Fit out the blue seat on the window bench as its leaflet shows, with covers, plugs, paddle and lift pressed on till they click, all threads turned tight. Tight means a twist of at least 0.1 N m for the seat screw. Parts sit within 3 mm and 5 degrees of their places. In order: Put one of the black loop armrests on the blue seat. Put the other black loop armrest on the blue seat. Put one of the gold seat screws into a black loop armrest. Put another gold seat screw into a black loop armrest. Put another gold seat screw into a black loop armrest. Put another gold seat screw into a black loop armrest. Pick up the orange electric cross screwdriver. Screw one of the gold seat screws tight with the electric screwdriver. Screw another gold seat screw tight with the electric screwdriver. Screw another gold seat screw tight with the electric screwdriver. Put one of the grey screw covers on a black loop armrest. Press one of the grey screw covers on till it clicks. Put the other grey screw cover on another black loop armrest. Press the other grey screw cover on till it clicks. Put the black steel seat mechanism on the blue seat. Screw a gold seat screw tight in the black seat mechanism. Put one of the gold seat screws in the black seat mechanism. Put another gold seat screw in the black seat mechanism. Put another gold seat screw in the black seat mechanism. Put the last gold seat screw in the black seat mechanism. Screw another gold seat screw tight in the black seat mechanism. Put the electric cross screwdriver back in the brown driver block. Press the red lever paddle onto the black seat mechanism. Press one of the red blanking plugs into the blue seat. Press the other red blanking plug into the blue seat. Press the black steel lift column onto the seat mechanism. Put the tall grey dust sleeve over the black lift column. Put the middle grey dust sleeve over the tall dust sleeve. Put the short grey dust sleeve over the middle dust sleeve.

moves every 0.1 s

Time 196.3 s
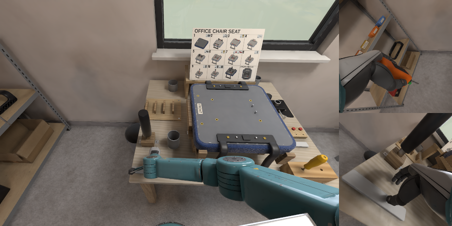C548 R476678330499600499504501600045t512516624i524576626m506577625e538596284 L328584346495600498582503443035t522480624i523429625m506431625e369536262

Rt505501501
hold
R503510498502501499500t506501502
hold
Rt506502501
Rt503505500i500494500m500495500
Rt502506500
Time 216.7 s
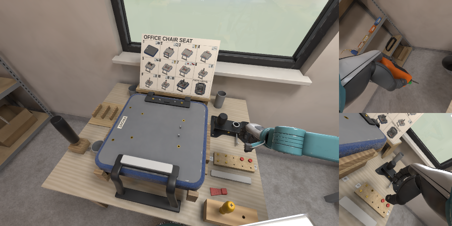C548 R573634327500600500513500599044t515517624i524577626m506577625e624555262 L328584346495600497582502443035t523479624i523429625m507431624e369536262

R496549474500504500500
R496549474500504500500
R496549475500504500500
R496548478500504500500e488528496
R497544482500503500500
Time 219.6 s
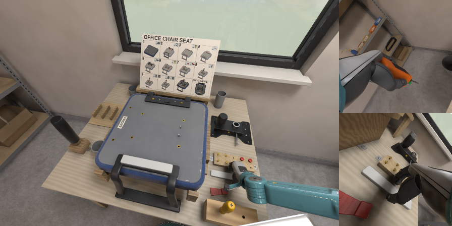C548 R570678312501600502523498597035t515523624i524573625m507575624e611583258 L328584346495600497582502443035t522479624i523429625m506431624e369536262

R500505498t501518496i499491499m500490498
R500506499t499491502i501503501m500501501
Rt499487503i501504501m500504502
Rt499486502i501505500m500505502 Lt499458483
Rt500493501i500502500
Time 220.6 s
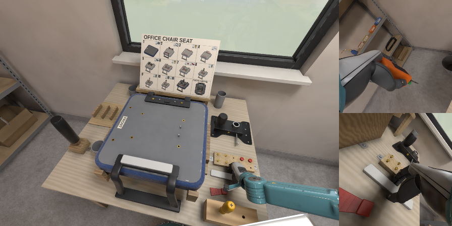C548 R569680311501600500522500597032t515523625i524571625m506569626e610583258 L328584346495600497582502443035t521480624i523429625m506431624e369536262

Rt500506500i500495500m500494500
Rt500501499i500495500m500499499
Rt500506498i500498499m500497498
Rt501515496i499495498m500494497
Rt502522494i499492498m499490497
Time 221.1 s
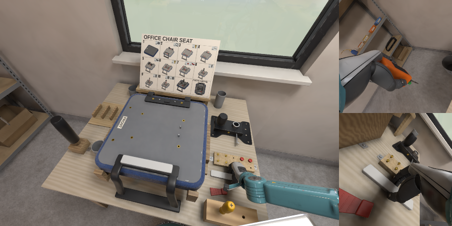C548 R569680311500600500522500597027t515525624i524567625m507567625e610583258 L328584346495600497582502443035t521480624i523429625m506431624e369536262

Rt502523494i499491498m499489497
R500496499t502521494i499490497m499489496
R500492499
R501487500
R501482501
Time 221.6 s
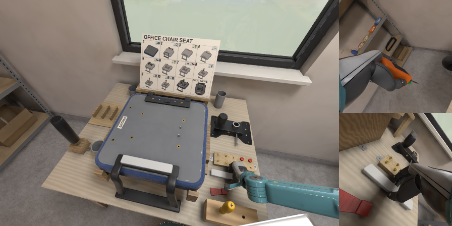C548 R569677311500600500522500597025t515527624i524567625m506567625e612581258 L328584346495600497582502443035t521480624i523429625m506431624e369536262

R501473503500501500500e511483505
R501465507500503500500
R504460516500508500500
R506457525500512500500
R506456530500514500500
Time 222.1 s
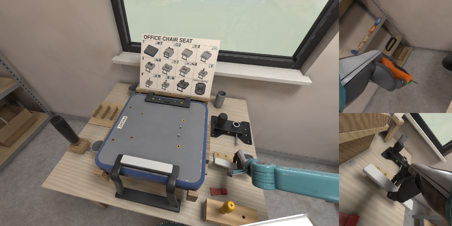C548 R571658318500600500533500595025t515527624i524567625m506567625e617572261 L328584346495600497582502443035t521480624i523429625m506431624e369536262

R505457531500513500500
R503457532500511500500
R502456532500509500500
R500457533500507500500e496491519
R498458533500506500500
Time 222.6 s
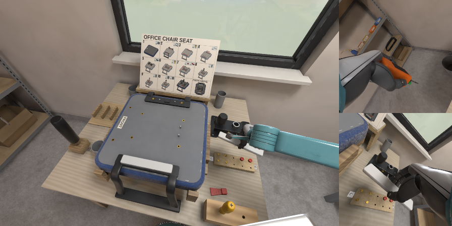C548 R573635334500600500550500587025t515527624i524567625m506567625e616567269 L328584346495600497582502443035t521479624i523429625m506431624e369536262

R495458534500504500500
R491459533500502500500
R486460533
R480463532500499499500
R471468530500497499500
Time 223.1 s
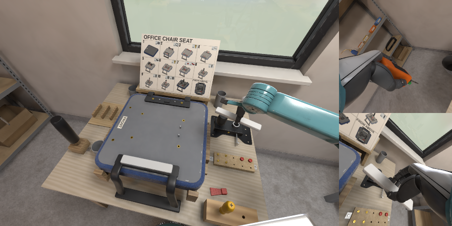C548 R567614352500600500553500585025t515527624i524567625m506567625e609567282 L328584346495600497582503443035t521480624i523429625m506431624e369536262

R463473526500496500500
R456479520500494500500e468500530
R452484514501492500500e468499527
R449486508501490500500
R449485504500489500500
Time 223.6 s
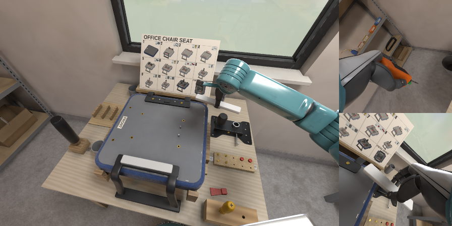C548 R544603362501600500542500591025t515527624i524567625m506567625e592568297 L328584346495600497582502443035t521479624i523429625m506431624e369536262

R452479500500487500500
R456475498500486501500
R467474498501487501500
R479478499500490500500
R490487499500495500500
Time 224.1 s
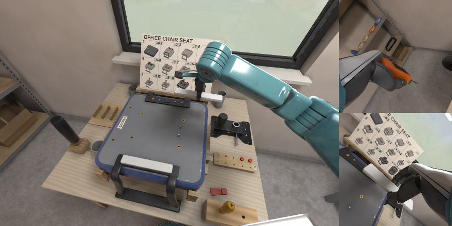C548 R524592362501600500521500598025t515527624i524567625m506567625e581565305 L328584346495600497582502443035t521479624i523429625m506431624e369536262

hold
hold
hold
R501502500 L500501500e500505500
R500508500e497515499 L500507500e499517501
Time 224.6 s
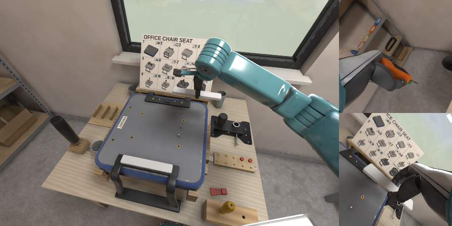C548 R523591362500600500520500598025t515527624i524567625m506567625e580564305 L328584346495600497582502443035t521479624i523429625m506431624e369536262

R500517501e493531499 L500516500e499529501
R500524501499500500500e491540498 L500523500e499536501
R500527500e492540498 L500526501e499537502
R500525500e493536499 L500524500e499534502
R500522500e494533500 L500521499e499531501
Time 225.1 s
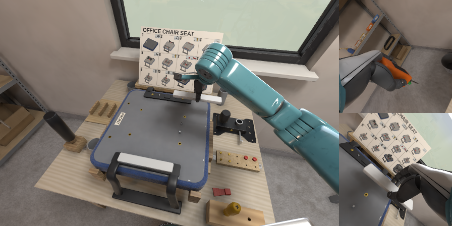C548 R523593359500600499520501598025t515527624i524567625m506567625e577572301 L329586343495600497582502443035t521479624i523429625m506431624e368543259

R500519500e495530501 L500518499e498528501
R501520500e495530501 L500519500499500500500e498528502
R500521499e494532501 L500519500e499530502
R500521499e491534500 L501519500500500500500e499532502
R500516499e490532501 L501515500e499531501
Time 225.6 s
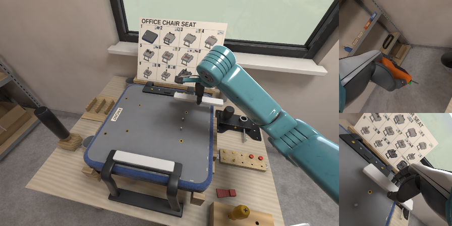C548 R524592355500600499520501598025t515527624i524567625m506567625e574577298 L329586339495600497582502443035t521479624i523429625m506431624e368548256

R500509499e489527502 L500508499e500526502
R501502500e491515500 Le501515502
hold
hold
L501500499500500500500
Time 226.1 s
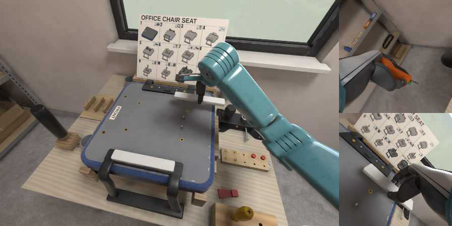C548 R524590354500600499520501598025t515527624i524567625m506567625e571581297 L329583338495600497582502443035t521479624i523429625m506431624e368552256

hold
R499500501
R492498506501500500500 L500499500
R483496514
R474492522 Lt501458482m499519491
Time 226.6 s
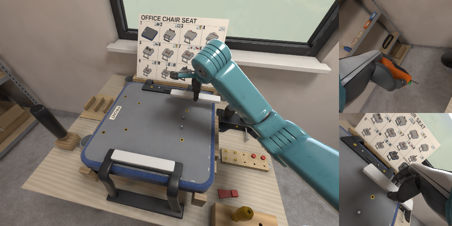C548 R519589358500600500520500598025t515527624i524567625m506567625e567580299 L329584338495600497582502443035t521479624i523429625m506431624e368552256

R469488527500501500500
R465487529t501521494m500489496e467474519
R464489529501501500500e473466520
R465495530501501500500e474466516
R466502530501501500500e469473509
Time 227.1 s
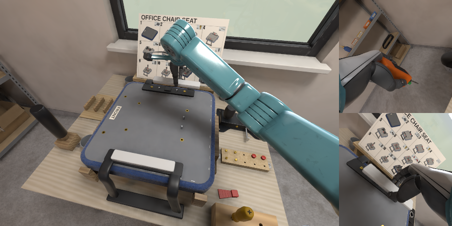C548 R501584373501600499522500598025t515526624i524567625m507567625e552565308 L329583338495600497582502443035t521479624i523429625m506431624e368552255

R473512523
R481520516
R491520509
R497516503
R500509500
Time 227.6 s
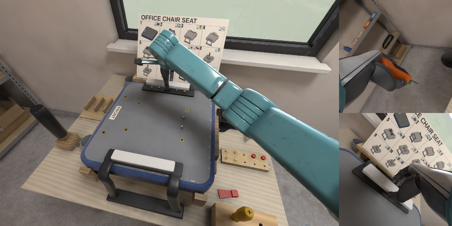C548 R494593379501600500522500598025t515526624i524567625m507567625e542562308 L329584338495600497582502443035t521479624i523429625m506431624e368552256

hold
hold
R501502501
R502504502499500499500
R502506502
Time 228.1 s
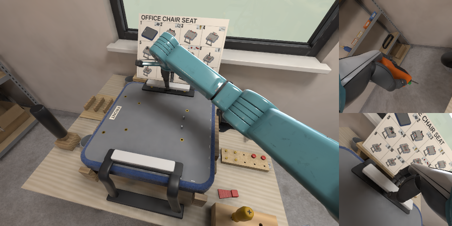C548 R495594380502600499522500598025t515526624i524567625m507567625e542563308 L329584338495600497582502443035t521479624i523429625m506431624e368552256

R500506501
R500508500499500500500
R500507500
R500506500
R500504500
